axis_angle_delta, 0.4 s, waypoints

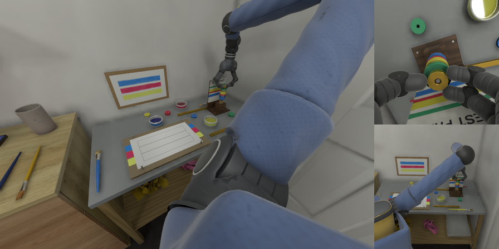R 244 -940 188, 1 1 -100, 81 59 1, 22, tips 0 -24 158, 15 22 160, -15 20 159. Base. Head -63 37. Camera 90 -86 504, 36 -71 -61, -89 -46 0

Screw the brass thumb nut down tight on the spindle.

position: 0.2 -0.1 0.1; rotation: -0.01 0.00 1.00 47.6; gripper: 2.4; thumb: 0.0 0.0 0.0; index: 0.0 0.0 0.0; middle: 0.0 0.0 0.0
base: 0.0 0.0 0.0
head: 0.2 0.0
